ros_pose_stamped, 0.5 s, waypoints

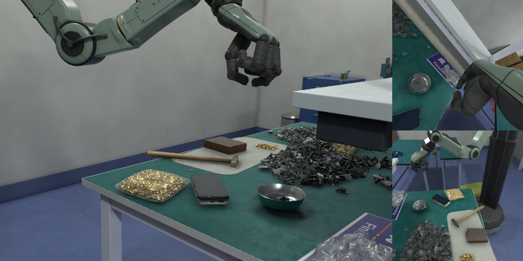R 704 -237 277, -12 -12 -99, 79 -61 -2, 0, tips 22 41 129, 24 68 130, 8 53 90, -13 48 80. Camera 554 -1070 370, 5 97 -22, 100 -4 4
pose: {position: {x: 0.7040, y: -0.2375, z: 0.2765}, orientation: {x: 0.894, y: 0.440, z: -0.079, w: 0.027}}
gripper: {position: 0.0000}
thumb: {thumb_x: 0.0224, thumb_y: 0.0414, thumb_z: 0.1288}
index: {index_x: 0.0245, index_y: 0.0681, index_z: 0.1304}
middle: {middle_x: 0.0079, middle_y: 0.0525, middle_z: 0.0895}
ring: {ring_x: -0.0132, ring_y: 0.0482, ring_z: 0.0797}

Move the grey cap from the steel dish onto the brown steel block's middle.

pose: {position: {x: 0.7884, y: -0.2076, z: 0.2778}, orientation: {x: 0.925, y: 0.365, z: -0.097, w: 0.035}}
thumb: {thumb_x: 0.0227, thumb_y: 0.0444, thumb_z: 0.1290}
index: {index_x: 0.0249, index_y: 0.0689, index_z: 0.1306}
ring: {ring_x: -0.0138, ring_y: 0.0482, ring_z: 0.0802}
